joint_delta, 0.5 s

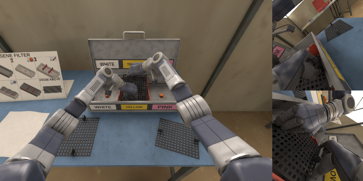R joints -4 72 -26 21 67 -59 -106, 747 9 116, 56 11 -82, -10 99 6, 70, tips 15 -12 123, 16 103 125, 6 44 74, -10 41 66, -22 40 59. L joints 10 62 -49 40 86 -78 -78, 595 18 47, -1 -16 -99, 3 99 -16, 0, tips 16 -36 124, 17 -57 125, 6 -45 63, -10 -43 56, -22 -42 51. Torso joints 553. Base. Head 0 45. Camera 117 0 617, 70 0 -71, 0 -100 0

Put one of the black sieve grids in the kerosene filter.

R503494488526480509546475t500519501i499483501m500500501r500500500l500500500 Lt503476490i504527487m500500500r500500500l500500500 B500500500
